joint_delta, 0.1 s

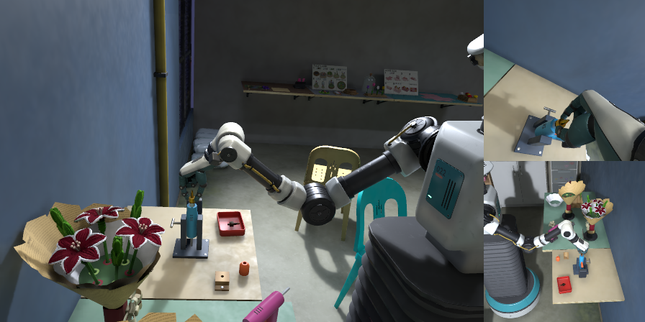R joints 46 5 83 -4 -92 13, 629 -294 198, 0 1 -100, 96 -29 0, 5, tips 16 33 124, 15 61 126, 7 44 65, -10 41 57, -22 40 52. Torso joints 349. Base. Camera 602 582 697, -12 -91 -39, -99 10 7

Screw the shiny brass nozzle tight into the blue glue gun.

R534432398260475777495t500515495i503482494m500501498r500500500l500501499 B500500500
